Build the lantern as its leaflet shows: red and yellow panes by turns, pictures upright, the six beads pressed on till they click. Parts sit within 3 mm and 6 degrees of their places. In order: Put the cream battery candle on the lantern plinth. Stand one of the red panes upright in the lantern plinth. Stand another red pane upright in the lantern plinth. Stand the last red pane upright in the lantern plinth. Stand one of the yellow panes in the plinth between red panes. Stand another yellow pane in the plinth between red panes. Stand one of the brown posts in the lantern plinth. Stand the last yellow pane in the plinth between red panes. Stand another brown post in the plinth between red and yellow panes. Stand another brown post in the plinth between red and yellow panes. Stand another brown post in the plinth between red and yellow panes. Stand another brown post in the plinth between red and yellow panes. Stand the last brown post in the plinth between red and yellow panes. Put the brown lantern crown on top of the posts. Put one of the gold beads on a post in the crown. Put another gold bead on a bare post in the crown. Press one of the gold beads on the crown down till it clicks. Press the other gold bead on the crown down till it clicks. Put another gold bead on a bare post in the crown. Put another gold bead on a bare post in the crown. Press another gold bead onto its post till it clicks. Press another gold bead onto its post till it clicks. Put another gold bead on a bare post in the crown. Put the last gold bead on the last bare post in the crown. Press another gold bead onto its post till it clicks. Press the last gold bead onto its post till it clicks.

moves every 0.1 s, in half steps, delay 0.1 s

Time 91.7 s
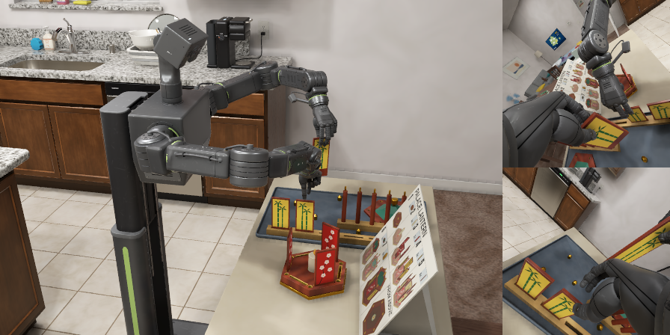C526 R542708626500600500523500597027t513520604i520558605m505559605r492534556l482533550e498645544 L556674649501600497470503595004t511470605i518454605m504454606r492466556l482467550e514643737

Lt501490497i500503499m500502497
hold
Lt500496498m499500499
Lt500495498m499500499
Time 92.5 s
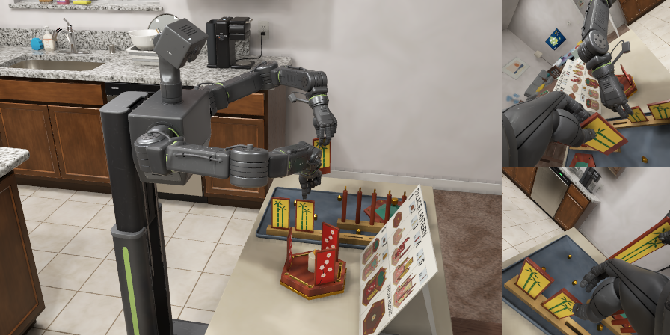C526 R542709626500600500523500597027t513520604i520558605m505559605r492534556l482533550e498646544 L556674649501600497470503595003t511468604i519454605m502453605r492466556l482467550e514643737

R497540497
R497542499e504520505
R497540499e504518505
R497530499
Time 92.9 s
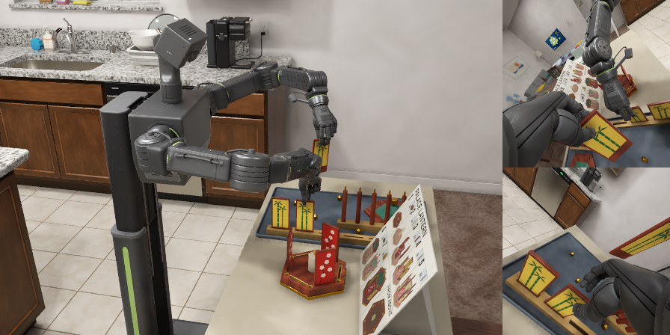C526 R542716626500600500523500597027t513520604i520558605m505559605r492534556l482533550e499649545 L556674649501600497470503595002t512467604i519452606m503454606r492466556l482467550e514643737

R497516499
hold
hold
hold
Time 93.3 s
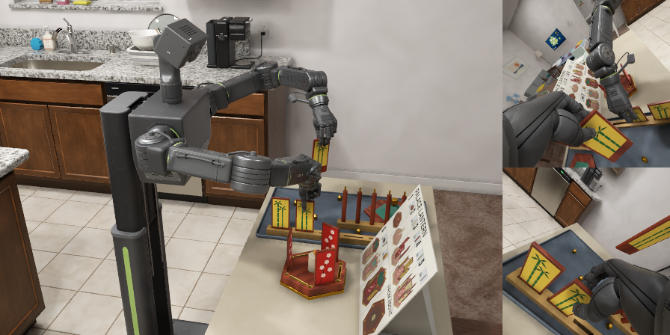C526 R542719626500600500523500597027t513520604i520558605m505559605r492534556l482533550e499650545 L556674649501600497470503595002t513467604i519452606m503454606r492466556l482467550e514643737

Rt501513500i498492500m498490500
Rm498491501
Ri499492500m499490500
R497498499502500499500i499492500m500493500
Rm500495499
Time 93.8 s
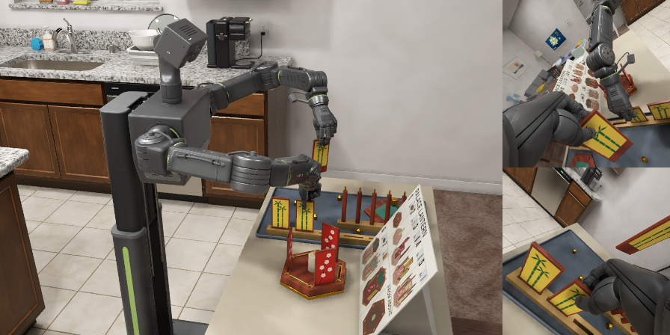C526 R542719626500600500523500597007t514531605i518551605m503550606r492534556l482533550e499650545 L556674649501600497470503595002t512467604i519452606m503454606r492466556l482467550e514643737

Rt499502500m500496499
Rt499504499i500496499m500495497
Rt499506499i500496499m500494497
Rt499508498i500495498m500494497
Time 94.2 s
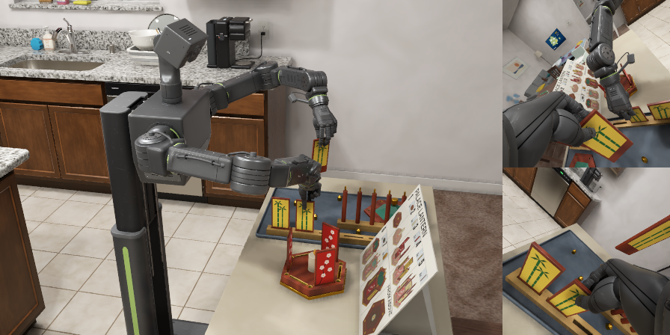C526 R542718626500600500523500597003t513531605i517547606m503546606r492534556l482533550e499650545 L556674649501600497470503595002t513467604i519452606m503454606r492466556l482467550e514643737

Rt499510497i500495498
Rt499512496
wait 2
R497484499
R497466499
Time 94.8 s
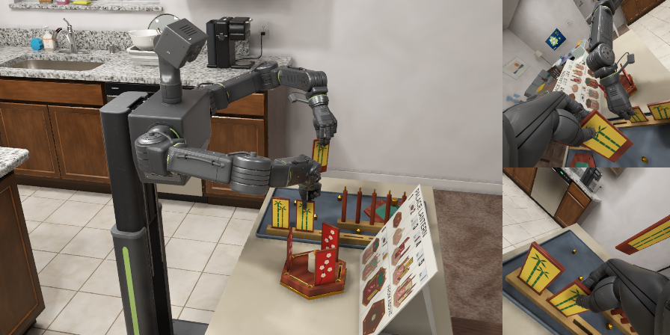C526 R542718626500600500523500597002t513532605i518546605m503546605r492534556l482533550e499650545 L556674649501600497470503595002t512467604i519452606m503454606r492466556l482467550e514643737

R497442491500504500500
R496424476500508500500
R493418445500516500500e462450454
R492420418500522500500e446450438
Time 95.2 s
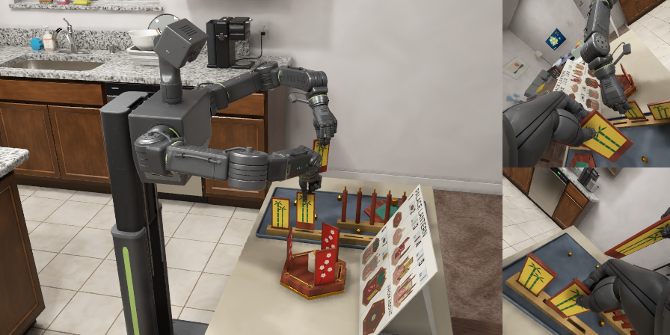C526 R542709624500600500526500597002t513532605i518546605m503546605r492534556l482533550e497646543 L556674649501600497470504595002t513467604i519452606m503454606r492466556l482467550e514643737

R489426398500528500500e433452431
R491428391500530500500
R490426389499530503500
R491426391499530503500
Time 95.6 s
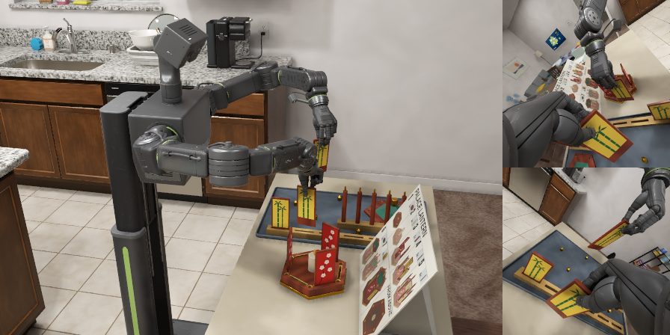C526 R541696607501600501541499591002t513532605i518546605m503546605r492534556l482533550e486638531 L556674648501600497470504595002t513467604i519452606m503454606r492466556l482467550e514643737

R489426391499530503500
R491428391500530500500e422480454
R490428393500530500500
R492432399498528501500
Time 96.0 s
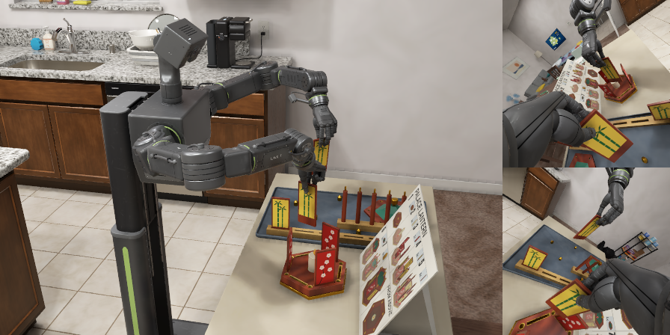C526 R540683588500600501557499582002t513532605i518546605m503546605r492534556l482533550e473634521 L556674648501600497470504595002t513467604i519452606m503454606r492466556l482467550e514643737

R491444416498524501500
R495458438498518501500
R496476465
hold
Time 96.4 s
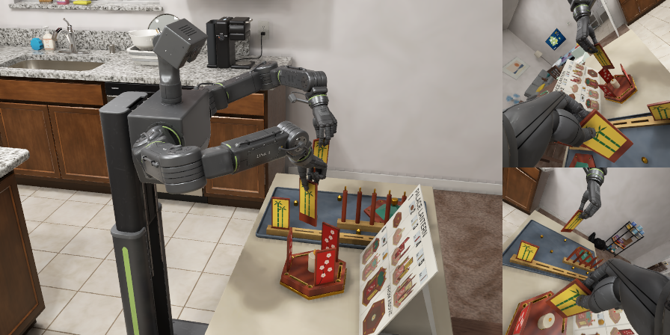C526 R539674574500600500567499574002t513532605i518546605m503546605r492534556l482533550e462633516 L556674648501600497470503595002t513467604i519452606m503454606r492466556l482467550e514643737

hold
hold
hold
B499496500
B495484498
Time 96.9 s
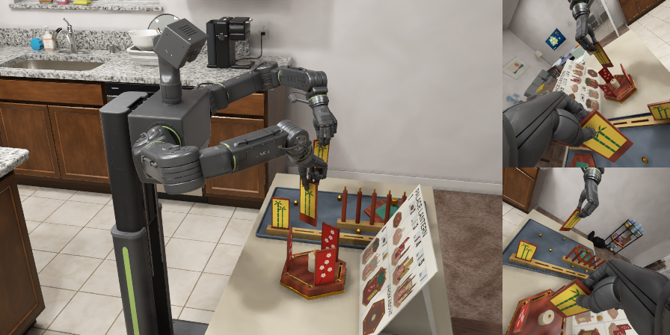C526 R539674573500600500568500573002t513532605i518546605m503546605r492534556l482533550e461633515 L556674648501600497470503595002t513467604i519452606m503454606r492466556l482467550e514643736

B491471496
B489464495
B490468495
B494481497
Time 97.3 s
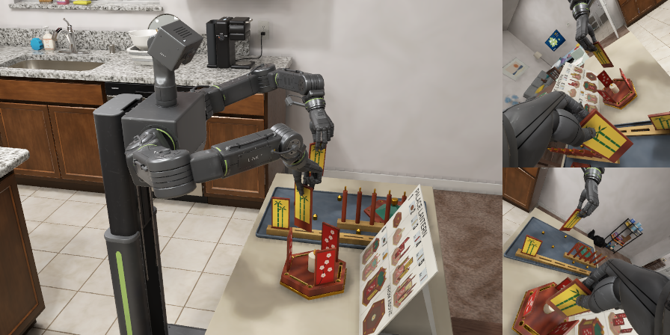C526 R533674564500600500569500573002t513532605i518546605m503546605r492534556l482533550e454633506 L551674638501600496471504596002t513467604i519452606m503454606r492466556l482467550e510642726

hold
hold
hold
hold
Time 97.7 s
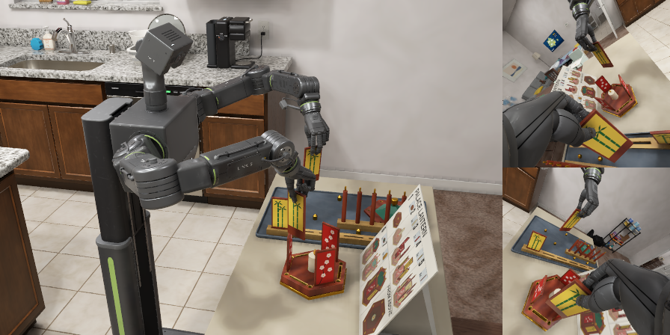C526 R531674559500600499569501573002t513532605i518546605m503546605r492534556l482533550e452632502 L549674634501600496471504596002t513467604i519452606m503454606r492466556l482467550e508643722

hold
hold
hold
hold
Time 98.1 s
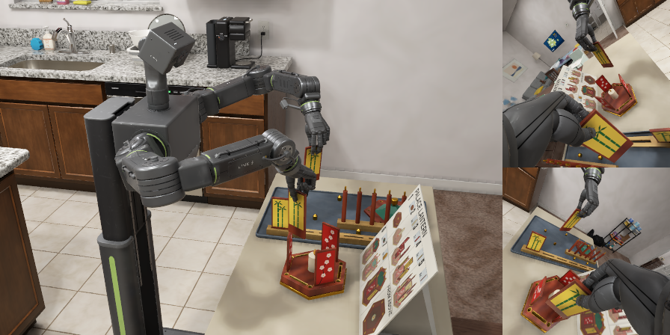C526 R530674558500600500569500572002t513532605i518546605m503546605r492534556l482533550e451633502 L548674632501600497471503596002t513467604i519452606m503454606r492466556l482467550e508643722

R502514506
R501532502
R500560500500498500500
R501584497500496500500
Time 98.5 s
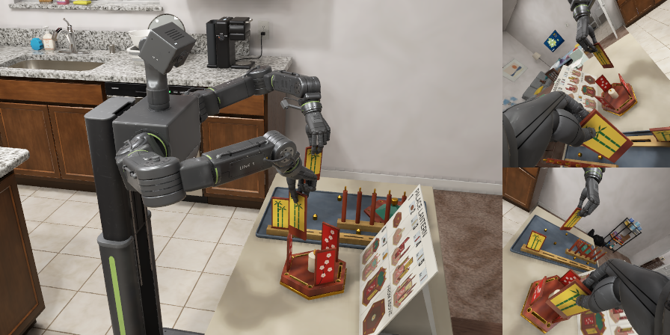C526 R531677558500600500569500573002t513532605i518546605m503546605r492534556l482533550e452635502 L548674633501600497471503596002t513467604i519452606m503454606r492466556l482467550e508643722

R504602500501496502500e519536499
R506610500501496502500e522536502
R505608502501496502500e523532504
R504602500500496500500
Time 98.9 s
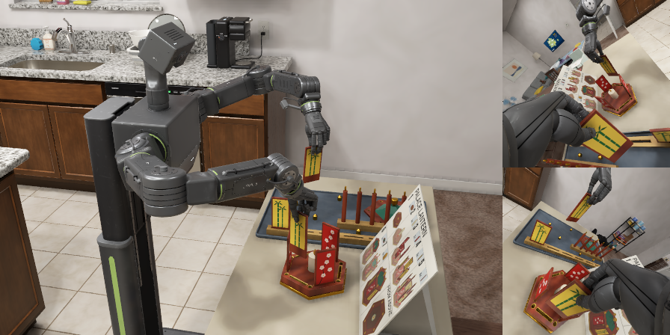C526 R532695558499600500567501574002t513532605i518546606m503546605r492534556l482533550e455641502 L548674633501600497471503596002t513467604i519452606m503454606r492466556l482467550e508643722

R503582501
R500558500
R498532501
hold
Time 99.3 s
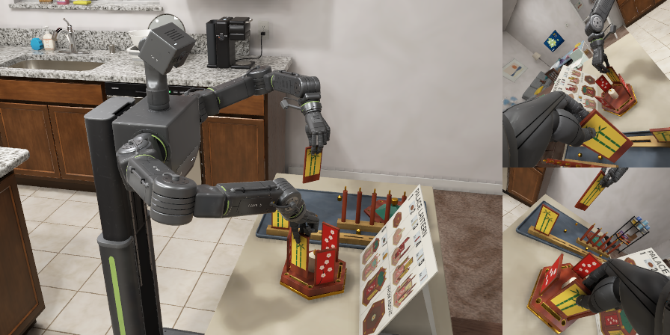C526 R532708558498600500566501575002t513532605i518546606m503546605r492534556l482533550e458645502 L548674633501600497471503596002t513467604i519452606m503454606r492466556l482467550e508643722

hold
hold
hold
R497500499500498500500
R497504499
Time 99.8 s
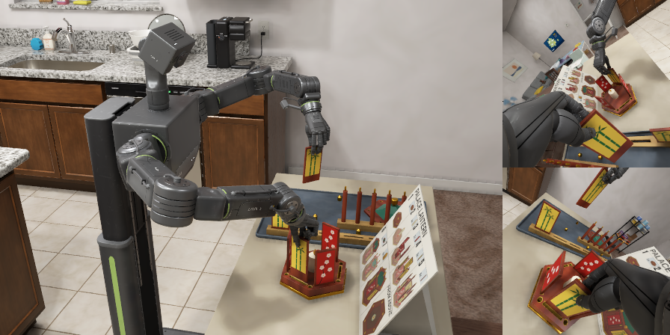C526 R532709558499600500566501575002t513532605i518546606m503546605r492534556l482533550e458645502 L548674633501600497471503596002t513467604i519452606m503454606r492466556l482467550e508643722

R495508498
R495510498
R496512500
R498512501
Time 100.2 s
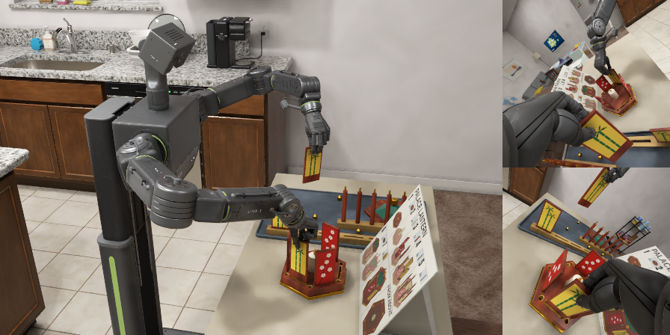C526 R532711558499600500565501576002t513532605i518546606m503546605r492534556l482533550e458646502 L548674633501600497471503596002t513467604i519452606m503454606r492466556l482467550e508643722

R498512501
R498512501
R498512501
R498512501
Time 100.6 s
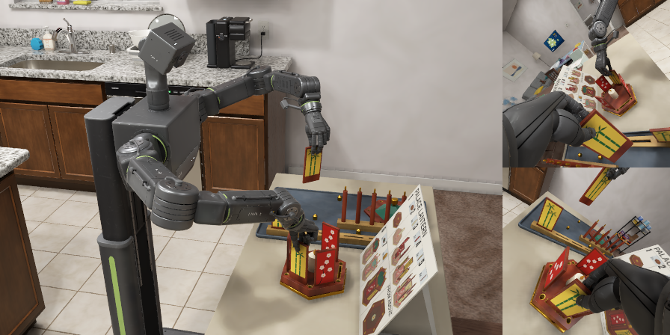C526 R532713558499600500565501576002t513532605i518546606m503546605r492534556l482533550e458647502 L548674633501600497471503596002t513467604i519452606m503454606r492466556l482467550e508643722

R498512501
R496512501
R496512501
R497512499
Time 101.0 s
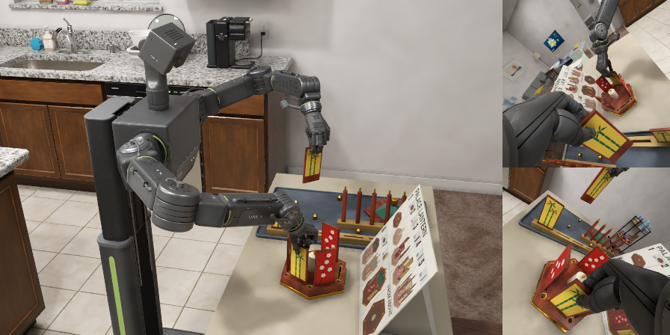C526 R532715558499600500565501576002t513532605i518546606m503546605r492534556l482533550e458648502 L548674633501600497471503596002t513467604i519452606m503454606r492466556l482467550e508643722

R497510499
hold
hold
R498500501t498501499i500499500m501500500 L502498482499492498500
R500498500t499500500i500499500m501500500 L506496459497484499500
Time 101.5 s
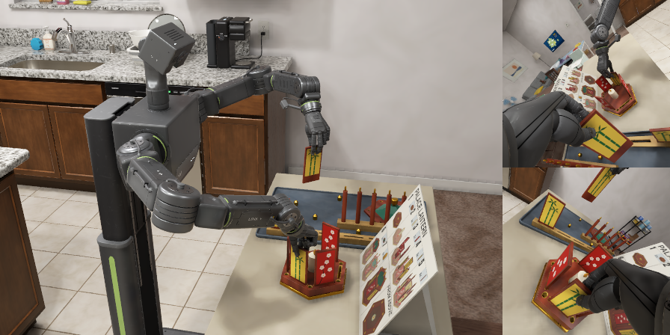C526 R532717558499600500565501576002t513532605i518546606m503546605r492534556l482533550e459649502 L548674633501600497471503596002t513467604i519452606m503454606r492466556l482467550e508643721

Rt500499500i500501500m500501500 L510496430497472497500
R497494499 L515494409494464496500
R497480499t500499500i500502500m499502500 L517494396493458494500
R496462501t500498500i500503500m499503500 L517494391493456494500e542468412
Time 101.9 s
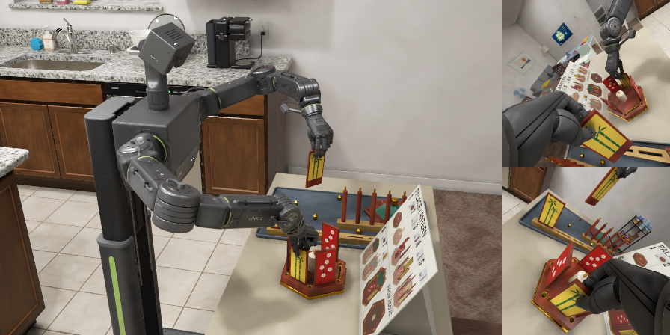C526 R532717558498600500565501576005t512530605i518547606m503547605r492534556l482533550e459649502 L550674623502600496459505591002t513467604i519452606m503454606r492466556l482467550e512641715

R491440503500496500500t500494500i500506500m499506500 L517494391493456494500
R479430506500490500500t500490499i500510500m501511500 L517492391493456492500
R460440508500478500500t500492499i501509500m502509500e475484490 L519494390493456492500
R442462511500468500500e470492488 L519494390493456492500
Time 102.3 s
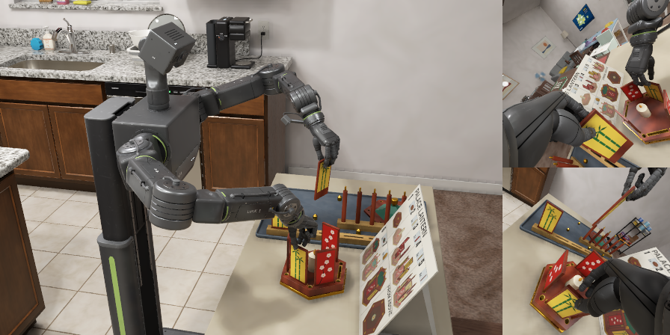C526 R531708558499600500564501577016t512525605i518553606m502553605r492534556l482533550e456646502 L554673605506600494437509577002t513467604i519452606m503454606r492466556l482467550e519635699

R431478515500462500500i501502500m502502500e470498488 L518494389493454492500
R425486515500460500500 L516494389493454492500
R423486518500458500500i501500500 L517498391493454492500
R423488518500458500500 L518510395491456493500
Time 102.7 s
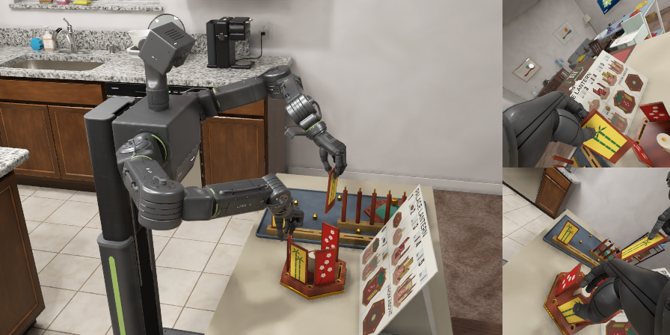C526 R519703560500600499545501590026t512520604i519559606m505559605r492534556l482533550e449645499 L558672583512599493418514555002t513467604i519452606m503454606r492466556l482467550e523632672

R433490516500462500500 L514540407493462494500e489520374
R445492514501470502500 L513574425493470494500e489538397
R466494511501482502500 L507604455496480495500e495552429
L504622482e502564465
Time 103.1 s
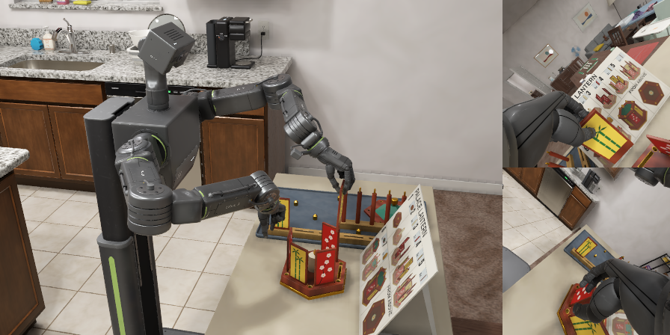C526 R508701562500600500525500597026t512520604i520559606m505559605r492534556l482533550e445646497 L561680567516598493408518535002t513467604i519452606m503454606r492466556l482467550e522637654

L499628498e505568479
R497500503500498500500 L500624504e504568488
L497600503
L496574501
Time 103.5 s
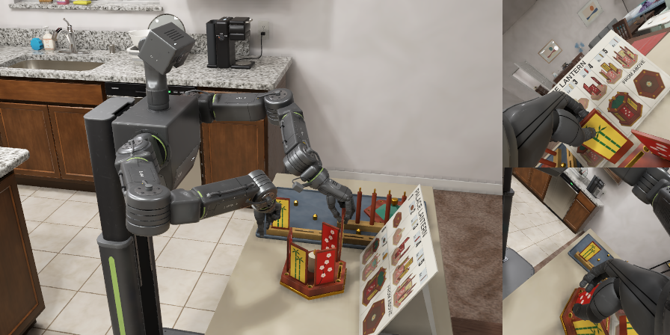C526 R507701562500600500523500597026t512520604i520559606m505559605r492534556l482533550e445646497 L562699566518598492407519533002t513467604i519452606m503454606r492466556l482467550e522645652

L496540501
R499498503 L497518503
hold
hold
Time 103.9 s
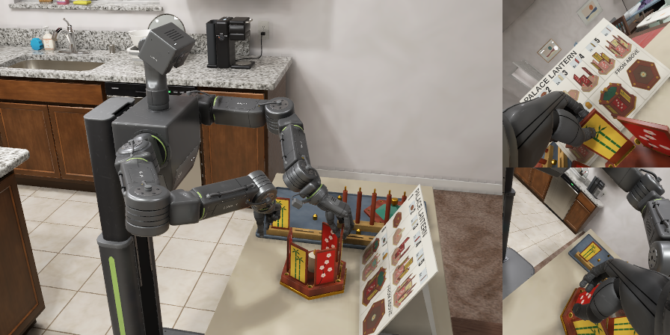C526 R507701562500600500523500597026t512520604i520559606m505559605r492534556l482533550e444647497 L562709566518598492407519533002t513467604i519452606m503454606r492466556l482467550e522651651

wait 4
R498498505 L500498504
hold
hold
hold
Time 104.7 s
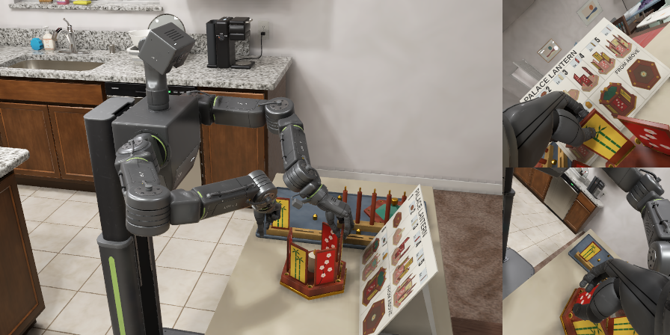C526 R507701562500600500523500597026t512520604i520559606m505559605r492534556l482533550e445647497 L562709566518598492407519533002t513467604i519452606m503454606r492466556l482467550e522651651

hold
L498500505
L498504507499502498500
L498508507
L498512505497502499500
L498512505497502499500
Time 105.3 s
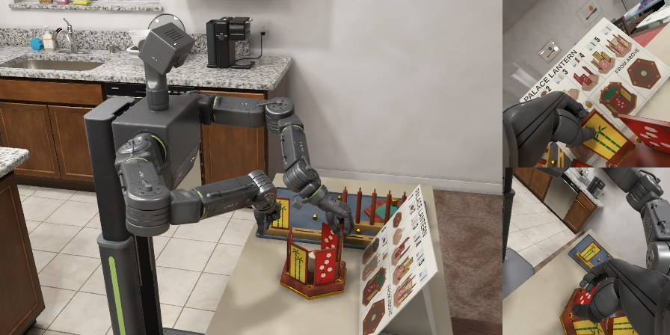C526 R507701562500600500523500597026t512520604i520559606m505559605r492534556l482533550e445647497 L562709567518598492408520533002t513467604i519452606m503454606r492466556l482467550e523652652

L497512503
L497512503
L499512503
L499512503
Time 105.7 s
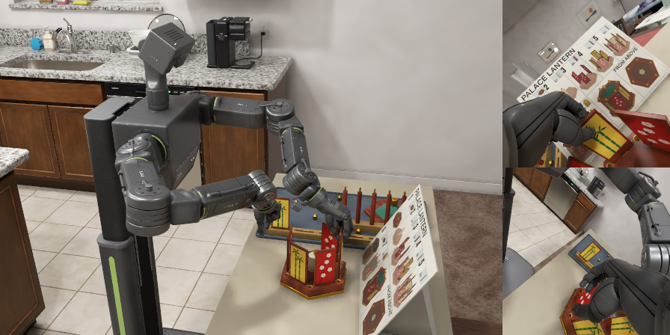C526 R507701562500600500523500597026t512520604i520559606m505559605r492534556l482533550e445647497 L562712567519598491408521534002t513467604i519452606m503454606r492466556l482467550e523654652

L499512503
L497512503
L497512503
L497512503
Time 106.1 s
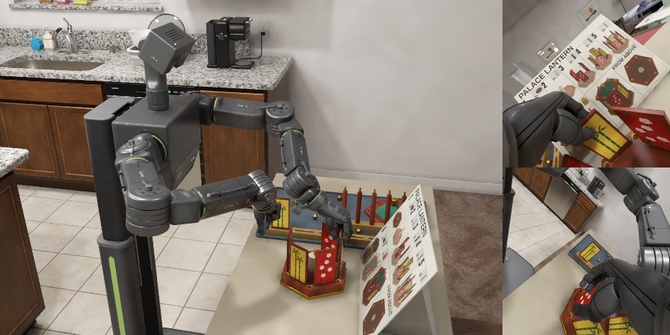C526 R507701562500600500523500597026t512520604i520559606m505559605r492534556l482533550e445647497 L562714567519598491408521534002t513467604i519452606m503454606r492466556l482467550e523655652

L499512503
L499510503
hold
hold
